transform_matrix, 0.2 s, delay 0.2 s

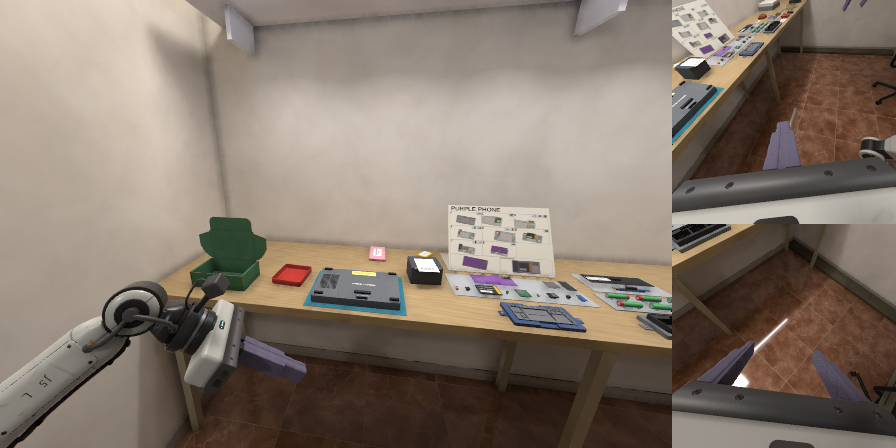R 513 -696 149, 41 -36 -84, -66 -75 0, 108. L 452 228 167, 46 -63 -62, -81 -59 0, 0. Base. Head 22 17. Camera 156 35 533, 89 36 -29, 38 -93 0
right matrix: 0.625 -0.665 0.409 0.513 -0.558 -0.747 -0.361 -0.696 0.545 -0.002 -0.838 0.149; gripper: 0.108
left matrix: 0.363 -0.809 0.462 0.452 -0.501 -0.588 -0.635 0.228 0.785 -0.001 -0.619 0.167; gripper: 0.000
base: 0.000 0.000 0.000
head: 0.388 0.296

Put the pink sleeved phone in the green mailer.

right matrix: 0.625 -0.666 0.408 0.514 -0.558 -0.746 -0.363 -0.696 0.546 0.000 -0.838 0.149
left matrix: 0.363 -0.810 0.461 0.452 -0.501 -0.587 -0.636 0.229 0.785 0.000 -0.619 0.166
base: 0.075 0.008 0.214
